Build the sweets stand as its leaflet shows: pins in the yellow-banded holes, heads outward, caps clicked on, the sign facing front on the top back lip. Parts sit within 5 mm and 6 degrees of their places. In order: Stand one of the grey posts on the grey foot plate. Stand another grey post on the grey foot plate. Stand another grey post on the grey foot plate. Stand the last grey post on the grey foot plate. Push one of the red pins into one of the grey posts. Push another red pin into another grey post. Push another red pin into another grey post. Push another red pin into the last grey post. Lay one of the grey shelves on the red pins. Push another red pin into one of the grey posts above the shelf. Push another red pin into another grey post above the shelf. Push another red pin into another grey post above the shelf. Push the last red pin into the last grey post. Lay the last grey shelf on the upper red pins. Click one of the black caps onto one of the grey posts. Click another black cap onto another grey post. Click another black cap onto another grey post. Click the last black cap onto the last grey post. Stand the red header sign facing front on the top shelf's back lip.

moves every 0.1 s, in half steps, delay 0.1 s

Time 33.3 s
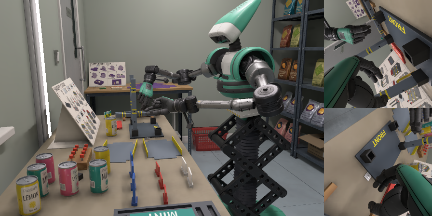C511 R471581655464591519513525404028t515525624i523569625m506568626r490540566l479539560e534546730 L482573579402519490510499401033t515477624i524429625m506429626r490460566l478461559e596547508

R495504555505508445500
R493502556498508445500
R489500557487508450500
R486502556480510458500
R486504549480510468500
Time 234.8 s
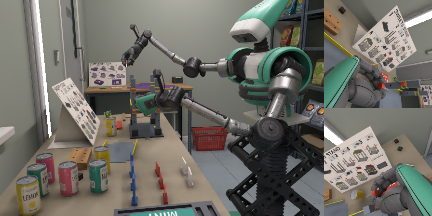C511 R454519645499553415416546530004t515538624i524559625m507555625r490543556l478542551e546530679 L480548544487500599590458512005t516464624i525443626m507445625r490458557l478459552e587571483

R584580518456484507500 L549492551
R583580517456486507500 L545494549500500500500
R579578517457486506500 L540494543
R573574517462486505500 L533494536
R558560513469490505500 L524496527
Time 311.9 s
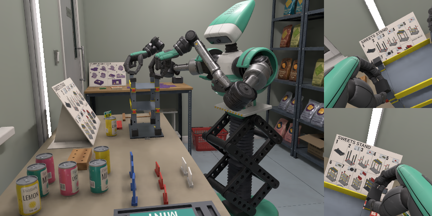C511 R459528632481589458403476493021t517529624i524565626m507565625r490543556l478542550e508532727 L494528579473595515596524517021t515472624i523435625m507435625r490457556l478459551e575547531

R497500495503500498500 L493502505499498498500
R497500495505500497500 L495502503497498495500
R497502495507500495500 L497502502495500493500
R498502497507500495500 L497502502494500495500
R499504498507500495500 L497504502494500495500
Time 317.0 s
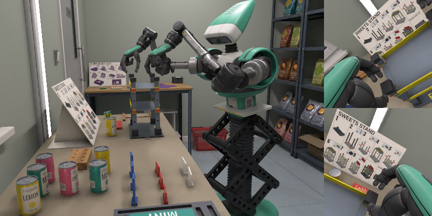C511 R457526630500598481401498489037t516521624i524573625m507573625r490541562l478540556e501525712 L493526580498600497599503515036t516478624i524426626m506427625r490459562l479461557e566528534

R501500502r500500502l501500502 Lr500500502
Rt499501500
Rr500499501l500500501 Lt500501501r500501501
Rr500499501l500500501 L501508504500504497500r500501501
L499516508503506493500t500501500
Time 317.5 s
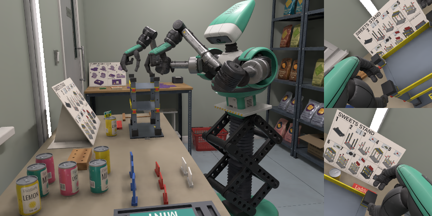C511 R457525631500598481401498489036t515521624i524572625m507572625r490541565l479539559e501524712 L493526580498600497599503515036t515479624i524427626m506428625r490459565l478461559e566526534

L497520507
L500516503t500496500i500503500m500503500
L500516500t500495500i500506500m500505500
L500514500t500495500m500505500
L500508500t500495500i500506500m500505500
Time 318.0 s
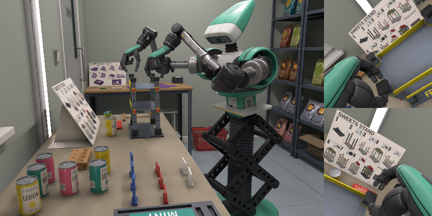C511 R457525631500598481401498489036t515522624i524572625m507572625r490540566l478539559e501524712 L493530581501600498599500512031t515476625i524430626m506430625r490460566l479461559e566529534

Lt500495500i500506500m500505500
Lt499500500i500506500m500502500
L502500499t500495499i500502499m500502499
L503500498t501487497i499504498m500504498r500500498l500500498
L504498495500496500500t501488497
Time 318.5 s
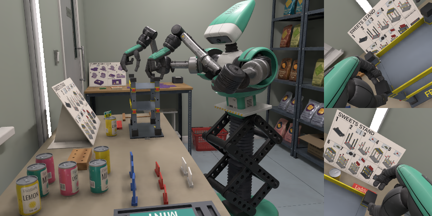C511 R457525631500598481401498489036t515522624i524572625m507572625r490540566l478539559e501524712 L493531581500600498599500512024t515475625i524436626m506435625r490460566l479461559e566529534

L504500495t500497500i500502500m500501500r500500499l500500499
Lt500503500i500501500m500500501r500500502l500500501
Lt500504500i500500501m500499500r500500502
Lt500504500i500498500m500498500l500500501
L500502500t500503500i500497500m500497500
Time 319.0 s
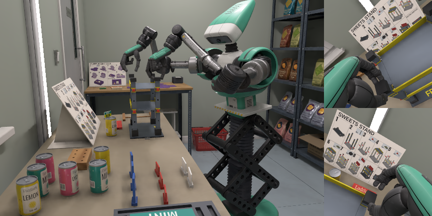C511 R457525631500598481401498489036t515522624i524572625m507572625r490540566l478539559e501524712 L493531580500600498599500514026t515476625i524435626m506434626r490460566l478461559e567529533

Lt500505500i500493500m500494500
Lt500502500i500493500
L501496502i500496500
L501484502t500499500
L500470500l501500501
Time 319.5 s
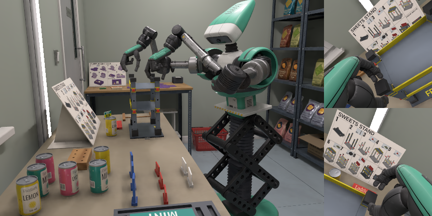C511 R457525631500598481401498489036t515522624i524572625m507572625r490540566l478539559e501524712 L493531580501600498599500514037t515480625i524427626m506428626r490460566l478461559e567529533

L502466499e494474502
L503472500e499472498
L502484499
hold
hold
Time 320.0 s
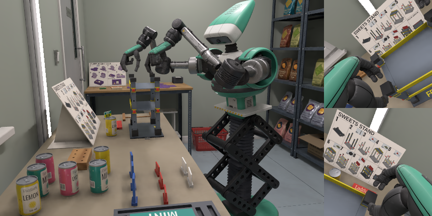C511 R457525631500598481401498489036t515522624i524572625m507572625r490540566l478539559e501524712 L493525580500600498599500514037t515479625i524427626m506427626r490460566l479461560e566524533

hold
R500484500 L501484502e502480499
R500468500 L501470502e505462497
R502462499 L500464500
R501470502 L500472500
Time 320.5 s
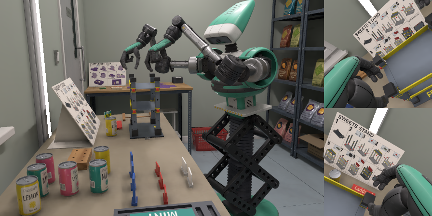C511 R457521631500598481401498489036t515522624i524572625m507572625r490540566l478539559e500523710 L493521580501600498599500514037t515479625i524427626m506427626r490460566l479461560e566520533

R500484500
L500496500
hold
hold
B501499501
B505495507
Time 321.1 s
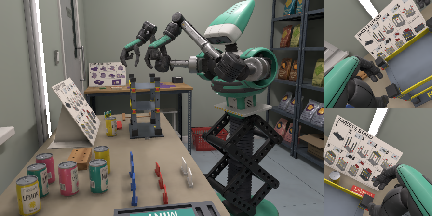C511 R457518630500598481401498489036t515522624i524572625m507572625r490540566l478539559e500521709 L493518580501600498599500514037t515479625i524427626m506427626r490460566l479461560e566518534

B513486519
B521476533
B528468543
B533464549
B535463551
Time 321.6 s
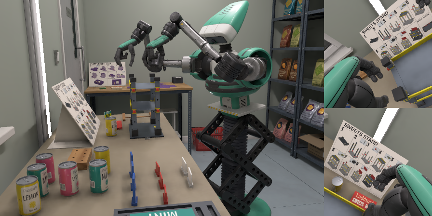C511 R449518623501598481402498481036t515522624i524572625m507572625r490540566l478539559e484521705 L489518576500600498597500523037t515479625i524427626m506427626r490460566l479461560e565518536

B532465550
B527470543
B520477532
B512486518
hold
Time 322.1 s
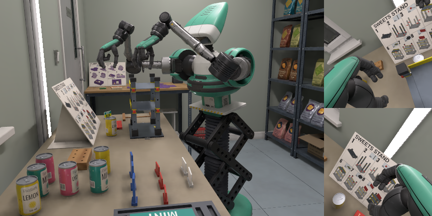C511 R432518606505598482406498465036t515522624i524572625m507572625r490540566l478539559e455521693 L479519567501600498593500538037t515479625i524427626m506427626r490460566l479461560e562518539

R508494501
hold
hold
hold
hold
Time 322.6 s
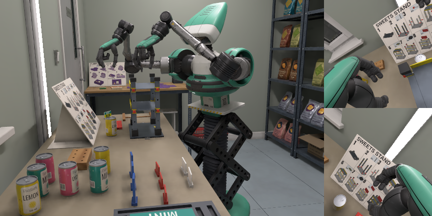C511 R433517605505598482407498464036t515522624i524572625m507572625r490540566l478539559e453521692 L480518566501600498592500539037t515479625i524427626m506427626r490460566l479461560e562518539

hold
hold
hold
hold
R497502507500484503500t500497500i500502500m500502500
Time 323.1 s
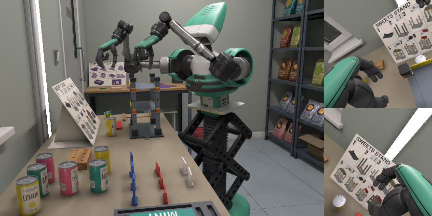C511 R432518606505598482407498464036t515522624i524572625m507572625r490540566l478539559e453521692 L479518566501600498592500539037t515479625i524427626m506427626r490460566l479461560e561518540

R498504514500466503500t500492500i500508500m499508500
R500504520500454503500t500486500i500513500m499513500
R498504521498450504500t500483500i500516500m500516500
R498506521499448506500t500482500i500517500m500517500
R498506521499446506500t500483500i500514501m500517500
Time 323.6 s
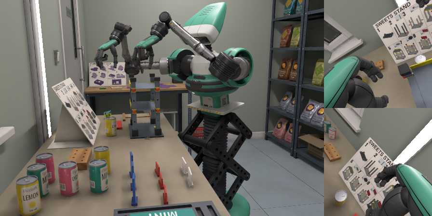C511 R431519609507598483421496439062t515508624i524586626m506586625r490540566l478539559e453524699 L479518566501600498592500539037t515479625i524427626m506427626r490460566l479461560e561518540

R498506521499446506500t500488500i500511500m500512500
R496506522499448506500i500506499
R498506521498448504500
R498506521498446504500
R497506520499446506500
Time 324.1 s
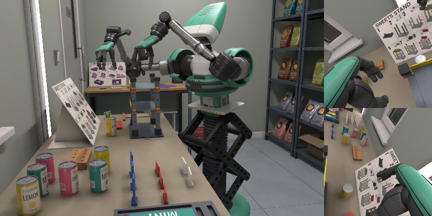C511 R431520615510599487459492409096t515490624i524601626m506603626r490540566l478539559e454528705 L479518566501600498592500539037t515479625i524427626m506427626r490460566l479461560e561518539

R497506520499446506500e499500496
R500514520501446504500
R498518521501448504500
R498528521499448506500
R498536521499446506500
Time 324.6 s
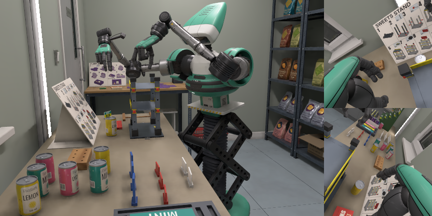C511 R430524620511599491507490401096t515491624i524600626m506603626r490540566l479539559e454530704 L479518566501600498592500539037t515479625i524427626m506427626r490460566l479461560e561518540

R500546520499446506500
R498554518499446506500
R498564518499446506500
R498572518501448504500
R501578519502448506500e500508497
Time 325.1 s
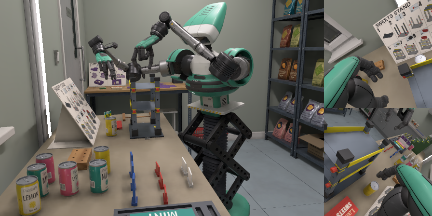C511 R430536625510599495553491416096t515491624i524600626m506603626r490540566l479539559e454535700 L479518566501600498592500539037t515479625i524427626m506427626r490460566l479461560e561518540

R501580519500446507500e500502500
R500578520499446506500e499500498
R500580520498446504500e499500496
R500582520499448506500e498496494
R498580518499448506500e500492493
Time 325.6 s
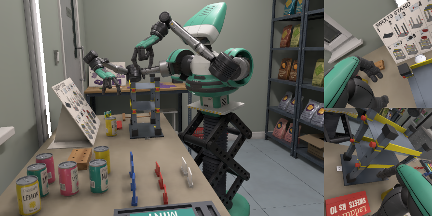C511 R430558631506600499587494451096t515491624i524601626m506603626r490540566l479539559e454536699 L479518566501600498592500539037t515479625i524427626m506427626r490460566l479461560e561518540

R500580520499446506500e497494490
R501580519499446506500e496494488
R500578517499448506500e498498487
R499570516499454506500e499498488
R500556514500464503500e500498490
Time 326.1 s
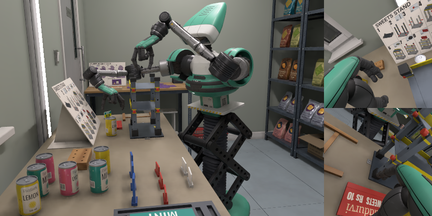C511 R429579636502600500600498497096t515491624i524601626m506603626r490540566l479539559e454535697 L479518566501600498592500539037t515479625i524427626m506427626r490460566l479461560e561518540

R501538512500474503500
R501518504500486503500
R501506502
hold
R500500500500500500500
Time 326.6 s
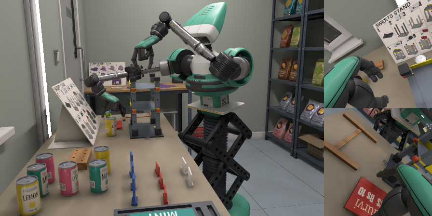C511 R429588638500600500599500517096t515491624i524601626m506603626r490540566l478539559e454535695 L479518566501600498592500539037t515479625i524427626m506427626r490460566l479461560e561518540

hold
R502502499t500501501i500501500m500499500
R504520495
R504538492
R504542495
R500534497500502500500t500503501i500499500m500498500
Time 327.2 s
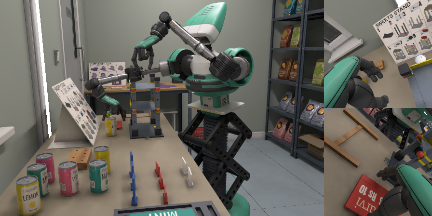C511 R430593637500600500599500517095t515492624i524602626m506602626r490540566l479539559e454537694 L479518566501600498592500539037t515479625i524427626m506427626r490460566l479461560e561518540

R500526500t500505500i500497500m500496500
R501518502i500496500m500496500
Ri500496500m500495500
R500502500t500503500i500496500m500495500
R500502500t500505500i500497500m500495500
Rt500501500i500502500m500495500
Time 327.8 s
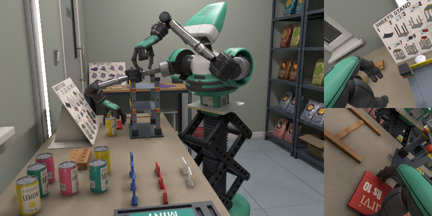C511 R430598637500600500599500516084t515497624i524596626m506597625r490540566l479539559e455539693 L479518566501600498592500539037t515479625i524427626m506427626r490460566l479461560e561518540

Ri500502500m500495500
R500500500t500510501i500495500r500500499
R500492500t501522501i499489501m500491500r500500497l500500498
R500480500t501530500i499486501m500486500l501500497
R500466500r500500497
R500456500t501528499i499486501m500485499r500500497l501501498
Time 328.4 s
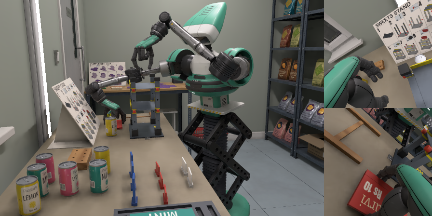C511 R430597637500600500599500516080t515500625i524596625m506596625r490540564l479539557e454539694 L479518566501600498592500539037t515479625i524427626m506427626r490460566l479461560e561518540

R500454500r500500497l500500498e495478503
R500462500r500500497l500500498
R500478500
Rr500501497l500501498
R500498500
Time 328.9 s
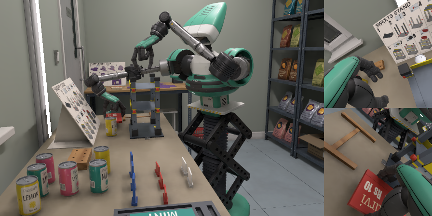C511 R430587637500600500599500516080t515500625i524596625m506596625r491540559l479540554e454535695 L479518566501600498592500539037t515479625i524427626m506427626r490460566l479461560e561518540

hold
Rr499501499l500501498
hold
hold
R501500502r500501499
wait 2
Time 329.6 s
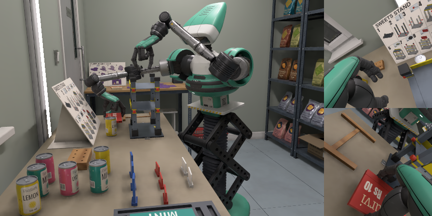C511 R430587637500600500599500516080t515500625i524596625m506596625r490542556l478542551e454535695 L479518566501600498592500539037t515479625i524427626m506427626r490460566l479461560e561518540

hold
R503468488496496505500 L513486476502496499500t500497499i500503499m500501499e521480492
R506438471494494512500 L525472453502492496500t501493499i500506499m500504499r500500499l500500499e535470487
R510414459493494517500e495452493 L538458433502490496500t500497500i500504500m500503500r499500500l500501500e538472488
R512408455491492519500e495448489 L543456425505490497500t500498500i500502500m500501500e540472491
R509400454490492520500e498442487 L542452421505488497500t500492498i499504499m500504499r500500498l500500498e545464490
